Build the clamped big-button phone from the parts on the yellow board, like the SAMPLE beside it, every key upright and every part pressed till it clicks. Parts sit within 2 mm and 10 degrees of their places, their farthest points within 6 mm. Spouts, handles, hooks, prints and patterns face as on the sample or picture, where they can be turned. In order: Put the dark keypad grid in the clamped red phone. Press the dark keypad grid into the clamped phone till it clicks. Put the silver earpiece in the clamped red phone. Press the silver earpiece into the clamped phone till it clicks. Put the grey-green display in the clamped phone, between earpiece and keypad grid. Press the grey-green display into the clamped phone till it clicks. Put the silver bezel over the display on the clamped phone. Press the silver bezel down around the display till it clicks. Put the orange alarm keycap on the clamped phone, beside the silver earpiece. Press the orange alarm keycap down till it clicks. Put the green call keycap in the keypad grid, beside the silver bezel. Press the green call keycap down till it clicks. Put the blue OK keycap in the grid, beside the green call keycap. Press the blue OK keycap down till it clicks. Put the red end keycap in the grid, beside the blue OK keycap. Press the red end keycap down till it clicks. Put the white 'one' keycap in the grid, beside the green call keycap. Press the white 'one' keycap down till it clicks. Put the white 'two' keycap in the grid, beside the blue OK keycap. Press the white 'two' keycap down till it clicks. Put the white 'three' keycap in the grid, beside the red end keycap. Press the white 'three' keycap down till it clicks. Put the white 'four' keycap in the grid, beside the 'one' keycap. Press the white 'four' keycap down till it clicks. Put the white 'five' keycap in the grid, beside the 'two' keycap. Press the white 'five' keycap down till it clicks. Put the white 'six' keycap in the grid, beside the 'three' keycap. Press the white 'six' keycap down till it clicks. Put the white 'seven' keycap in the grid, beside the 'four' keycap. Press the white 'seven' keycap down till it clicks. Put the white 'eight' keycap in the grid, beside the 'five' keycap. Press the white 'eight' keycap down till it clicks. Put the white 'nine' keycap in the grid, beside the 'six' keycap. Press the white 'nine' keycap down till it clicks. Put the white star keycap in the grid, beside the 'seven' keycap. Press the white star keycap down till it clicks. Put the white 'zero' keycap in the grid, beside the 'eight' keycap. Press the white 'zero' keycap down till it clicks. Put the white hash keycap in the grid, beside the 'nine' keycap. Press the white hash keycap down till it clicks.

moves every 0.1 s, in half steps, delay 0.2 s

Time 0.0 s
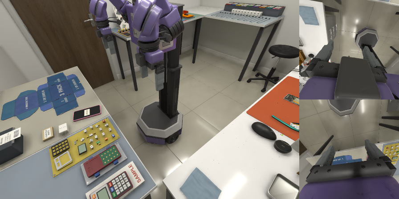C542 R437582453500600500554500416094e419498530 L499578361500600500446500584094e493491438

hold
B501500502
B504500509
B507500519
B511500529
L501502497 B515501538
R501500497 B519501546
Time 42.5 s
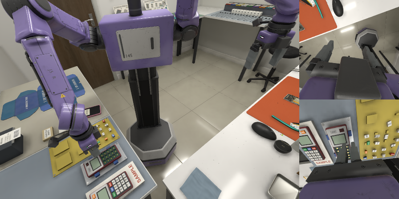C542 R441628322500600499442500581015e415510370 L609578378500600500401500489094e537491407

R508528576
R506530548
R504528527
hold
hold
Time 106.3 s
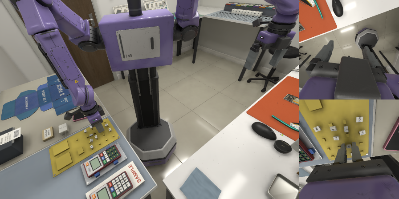C542 R432637352500600500444500583020e415503376 L609578378500600500401500489094e537491407

hold
R500500500
R500500500500500500496
R500500500500500500505
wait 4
R500486500
R501472497
R511458481
R522456463
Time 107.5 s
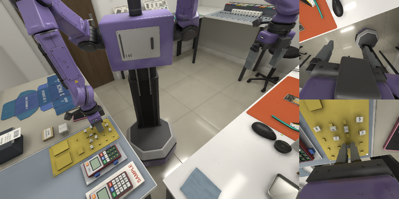C542 R432636351500600500444500583014e414502377 L609578378500600500401500489094e537491407

R540462431500498500500
R556470406e509518478
R569482381e524536459
R576492369
R575498372499498498500
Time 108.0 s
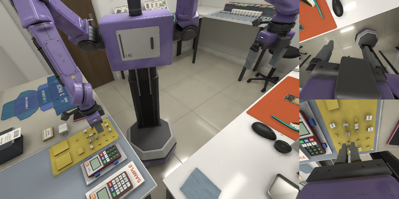C542 R438628340500600501443499582014e413503376 L608578378500600500401500489094e537490407

R570500383
R555506408497498499500
R539512434
R523518462
R513520480
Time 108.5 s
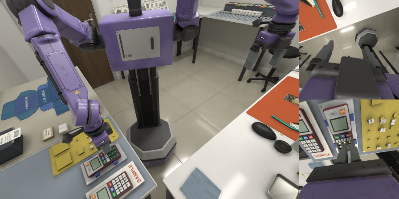C542 R452628317500600501442499582014e420515366 L609578378500600500401500489094e537491407

R505514491
hold
R499502498
hold
hold
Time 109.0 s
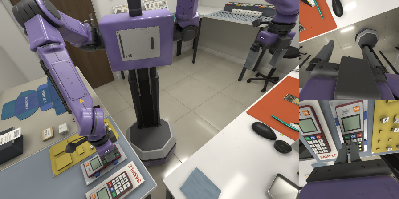C542 R454631313500600500442500581014e422518364 L609578378500600500401500489094e537491407

R500504500
R500508500
R500510500
R500510500
R500508500
hold
